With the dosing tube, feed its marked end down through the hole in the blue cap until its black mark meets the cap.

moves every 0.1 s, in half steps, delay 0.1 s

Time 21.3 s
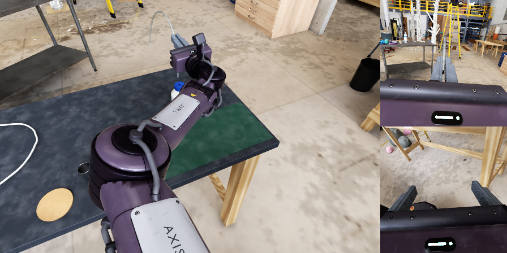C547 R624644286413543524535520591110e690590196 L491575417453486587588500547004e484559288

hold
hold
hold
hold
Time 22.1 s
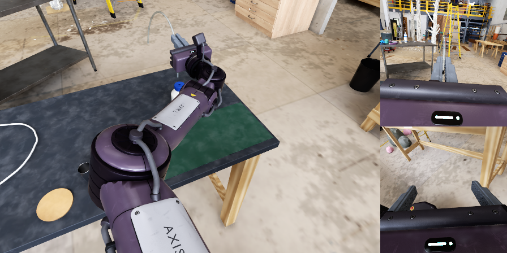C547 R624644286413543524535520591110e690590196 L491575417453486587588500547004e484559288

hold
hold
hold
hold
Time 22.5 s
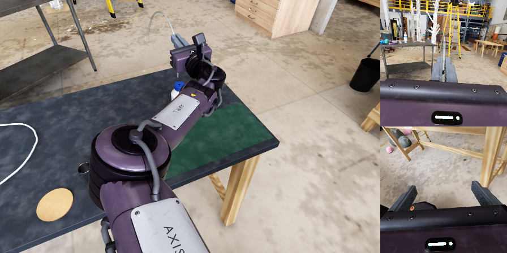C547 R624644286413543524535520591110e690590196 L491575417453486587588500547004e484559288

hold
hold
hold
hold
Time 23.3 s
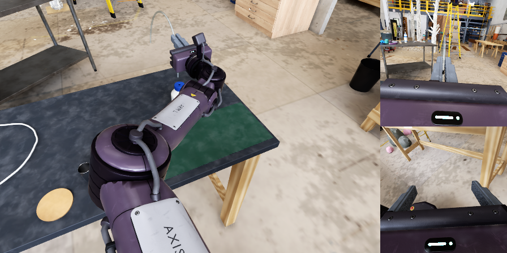C547 R624644286413543524535520591110e690590196 L491575417453486587588500547004e484559288

hold
hold
hold
hold
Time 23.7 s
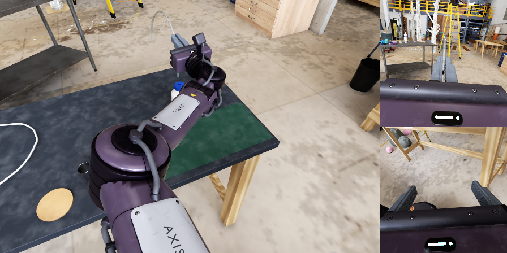C547 R624644286413543524535520591110e690590196 L491575417453486587588500547004e484559288

hold
hold
hold
hold
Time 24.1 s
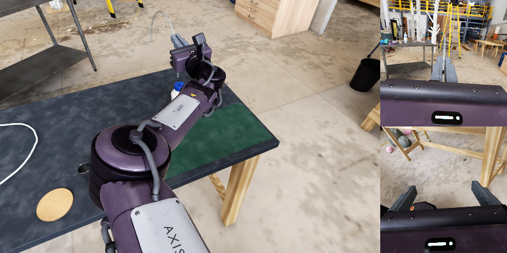C547 R624644286413543524535520591110e690590196 L491575417453486587588500547004e484559288

hold
hold
hold
hold
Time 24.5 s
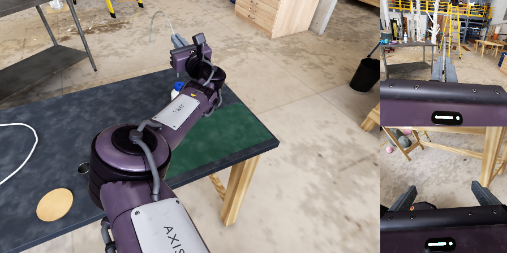C547 R624644286413543524535520591110e690590196 L491575417453486587588500547004e484559288

hold
hold
hold
hold
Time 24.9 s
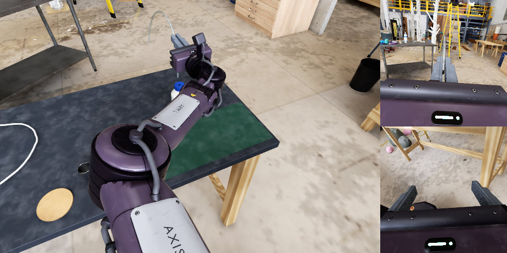C547 R624644286413543524535520591110e690590196 L491575417453486587588500547004e484559288

hold
hold
hold
hold
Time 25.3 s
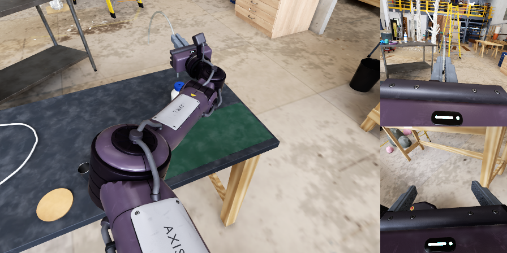C547 R624644286413543524535520591110e690590196 L491575417453486587588500547004e484559288

hold
hold
hold
hold
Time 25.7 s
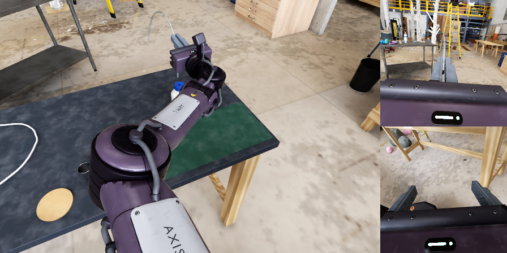C547 R624644286413543524535520591110e690590196 L491575417453486587588500547004e484559288

hold
hold
hold
hold
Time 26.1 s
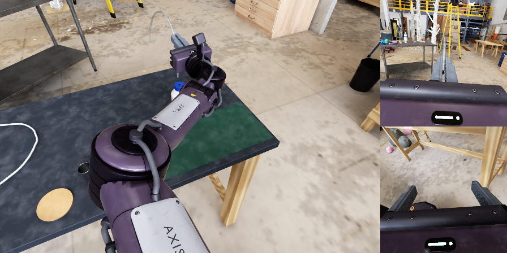C547 R624644286413543524535520591110e690590196 L491575417453486587588500547004e484559288

hold
hold
hold
hold
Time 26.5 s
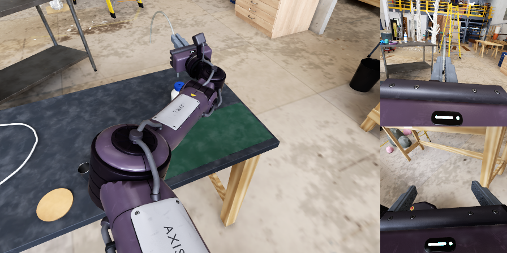C547 R624644286413543524535520591110e690590196 L491575417453486587588500547004e484559288

hold
hold
hold
hold
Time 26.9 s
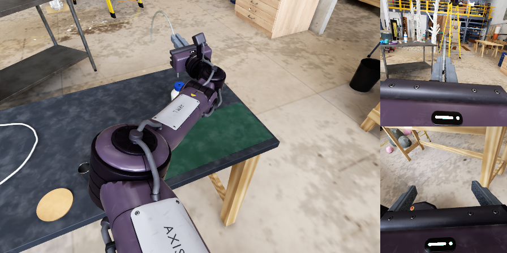C547 R624644286413543524535520591110e690590196 L491575417453486587588500547004e484559288

hold
hold
hold
hold
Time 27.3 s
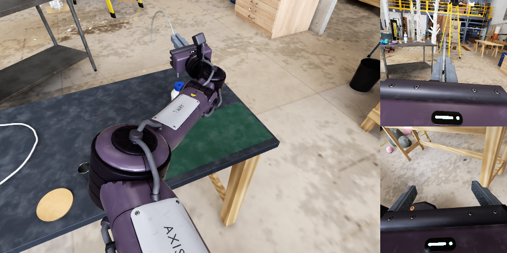C547 R624644286413543524535520591110e690590196 L491575417453486587588500547004e484559288

hold
hold
hold
hold
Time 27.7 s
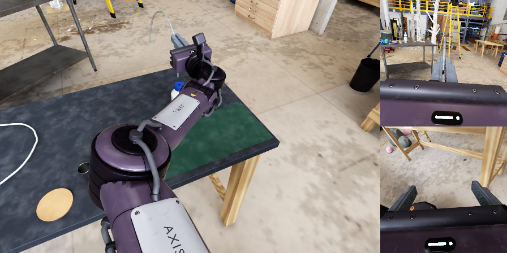C547 R624644286413543524535520591110e690590196 L491575417453486587588500547004e484559288

hold
hold
hold
hold
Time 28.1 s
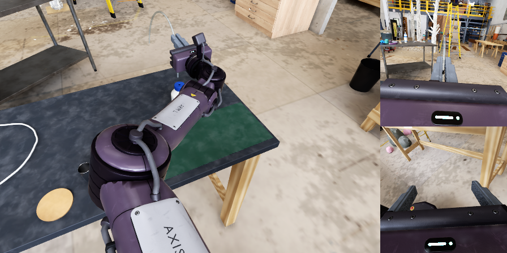C547 R624644286413543524535520591110e690590196 L491575417453486587588500547004e484559288

hold
hold
hold
hold
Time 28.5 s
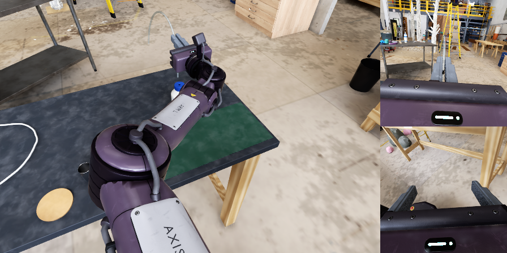C547 R624644286413543524535520591110e690590196 L491575417453486587588500547004e484559288

hold
hold
hold
hold
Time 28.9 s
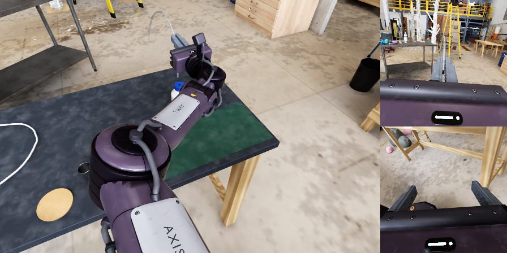C547 R624644286413543524535520591110e690590196 L491575417453486587588500547004e484559288

hold
hold
hold
hold
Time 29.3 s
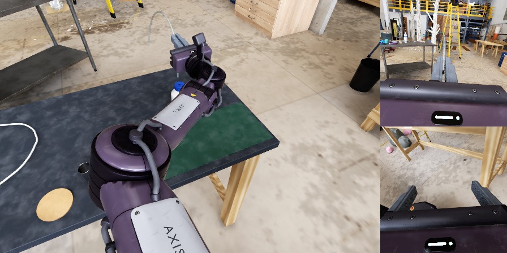C547 R624644286413543524535520591110e690590196 L491575417453486587588500547004e484559288

hold
hold
hold
hold
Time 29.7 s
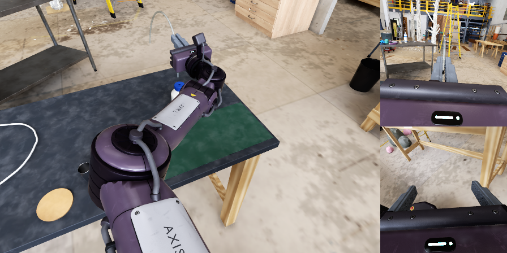C547 R624644286413543524535520591110e690590196 L491575417453486587588500547004e484559288

hold
hold
hold
hold
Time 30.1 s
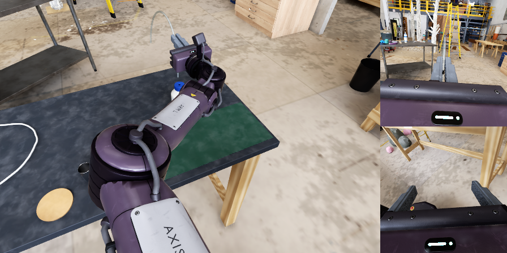C547 R624644286413543524535520591110e690590196 L491575417453486587588500547004e484559288

hold
hold
hold
hold
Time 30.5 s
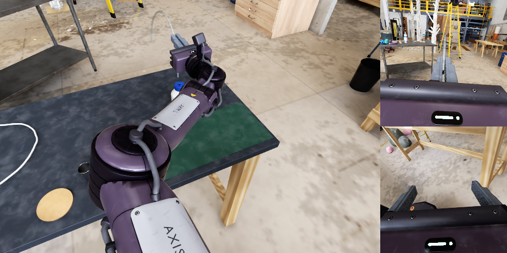C547 R624644286413543524535520591110e690590196 L491575417453486587588500547004e484559288

hold
hold
hold
hold
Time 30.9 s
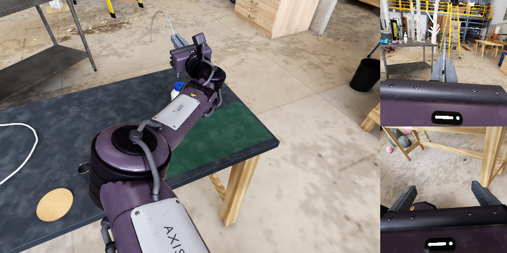C547 R624644286413543524535520591110e690590196 L491575417453486587588500547004e484559288

hold
hold
L502506491
L504514485
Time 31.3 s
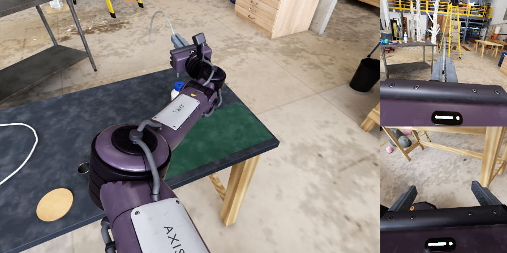C547 R624644286413543524535520591110e690590196 L491576416453486587588500547004e484559288

L504516485
L504516488
L506516492
L506512495
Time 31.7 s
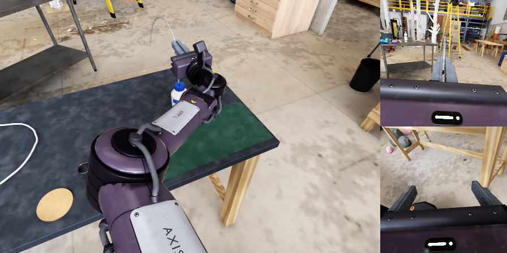C547 R624643286413543524535520591110e690590196 L492580415453486587588500547004e483560288

L504508498
L502510501
L502512501
L500516500498500499500
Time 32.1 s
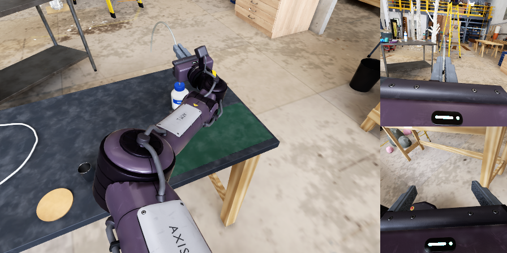C547 R624644286413543524535520591110e690590196 L492583415453486587588500547004e485561289

L498522499
L496528499497500500500
L496538499496500499500
L497544500495500496500
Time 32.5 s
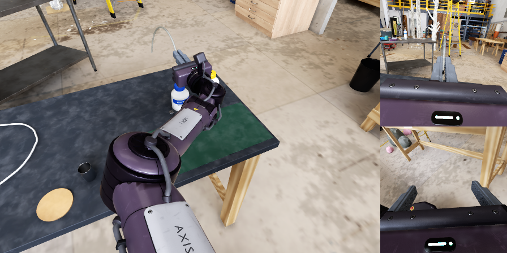C547 R624643286413543524535520591110e690590196 L491590416453488588588500547004e487564289

L498546499
L502544497497500498500
L502546494494500498500
L500546493494500498500
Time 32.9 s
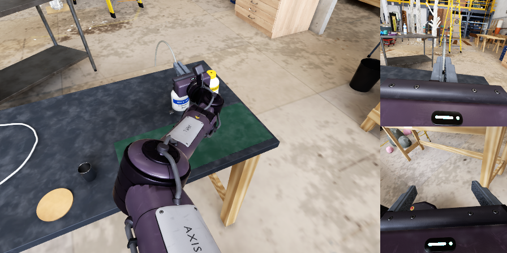C547 R624644286413543524535520591110e690590196 L491601416453492588588500547004e490569290

L502542491497500498500
L503536490497500498500
L504526491
L503516492
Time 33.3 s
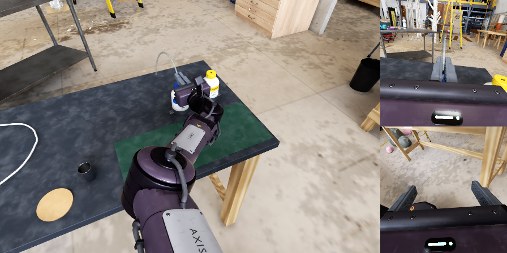C547 R624644286413543524535520591110e690590196 L492610415453495588588500547004e492573289

L502506494
hold
hold
hold
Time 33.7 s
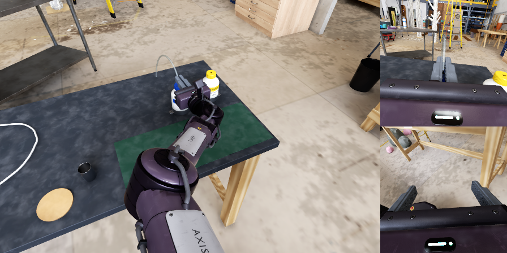C547 R624644286413543524535520591110e690590196 L492611415453495588588500547004e492573290

hold
hold
hold
hold
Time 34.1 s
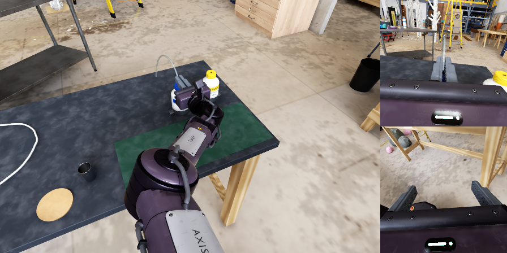C547 R624644286413543524535520591110e690590196 L492611415453495588588500547004e492573290

hold
hold
hold
hold
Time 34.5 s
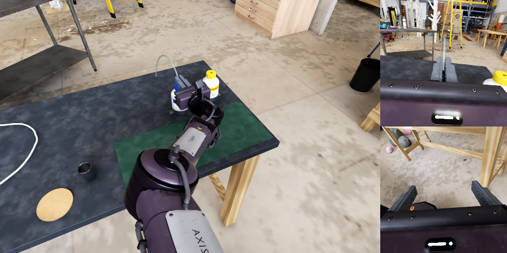C547 R624644286413543524535520591110e690590196 L492611415453495588588500547004e492573290

L500498497500500500521
hold
hold
L501496496
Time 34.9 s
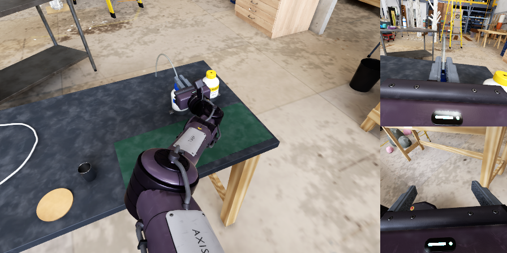C547 R624644286413543524535520591110e690590196 L492611415453495588588500547023e492573290

hold
hold
L503496492500500500509
L512496477
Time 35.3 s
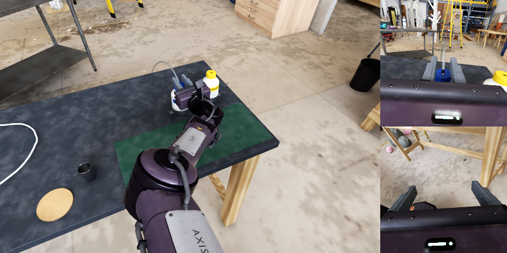C547 R624644286413543524535520591110e690590196 L492611414453496588588500547034e492573289

L520494460500500500515
L528492446
L533492437500500500514
L533494437
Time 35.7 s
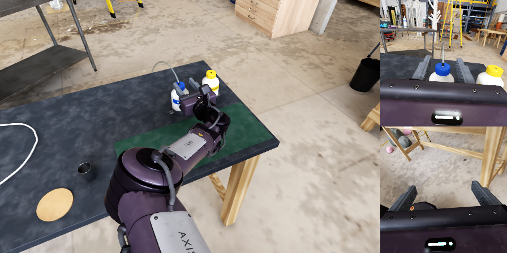C547 R624643286413543524535520591110e690590196 L498611403453496588588500547062e485569287

L529492444502498501508
L525494454
L520496463
L511496478500500500500
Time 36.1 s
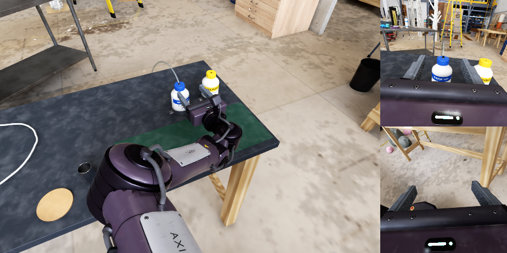C547 R624644286413543524535520591110e690590196 L503610393453496588588500547070e483566286

hold
R500498497
hold
hold
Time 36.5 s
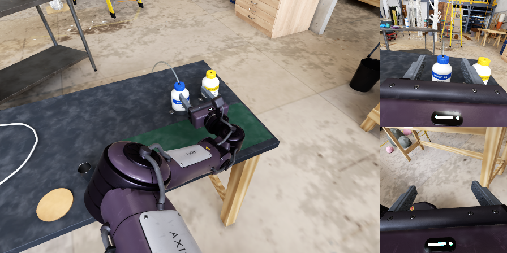C547 R624643286413543524535520591110e690590196 L503610393453496588588500547070e483565286

hold
hold
hold
hold
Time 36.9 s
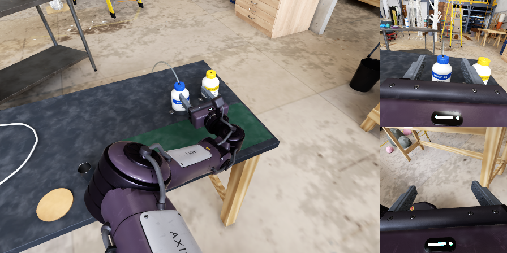C547 R624643286413543524535520591110e690590196 L503610393453496588588500547070e483565286

hold
hold
hold
hold
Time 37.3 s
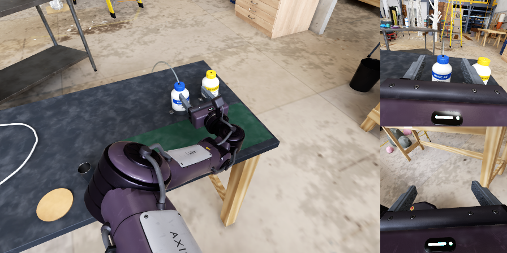C547 R624643286413543524535520591110e690590196 L503610393453496588588500547070e483565286

done
